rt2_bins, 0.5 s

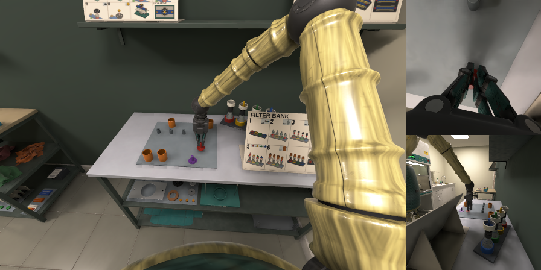R 751 -148 64, 0 0 -100, -28 -96 0, 10. Base. Head -13 40. Camera 133 -19 644, 75 -17 -64, -22 -98 0

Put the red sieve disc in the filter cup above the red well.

0 178 74 177 128 128 128 255 128 128 128 128 128
